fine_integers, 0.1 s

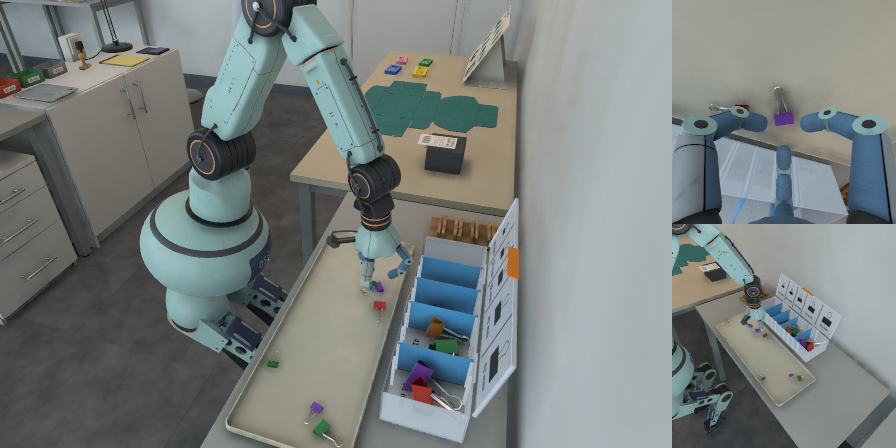R 361 -144 34, 8 2 -100, 22 98 4, 39, tips 0 -28 132, 24 14 133, -23 13 132. Base. Camera 443 -885 714, -19 79 -59, 97 23 0
36053,-14441,3421,3361,30465,467,3944,0,-2843,13238,2406,1378,13252,-2340,1345,13226,0,0,0

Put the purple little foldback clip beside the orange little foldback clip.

35939,-14537,1169,3363,30455,466,3101,0,-2301,13238,2013,1182,13251,-1948,1149,13225,15,-4,0
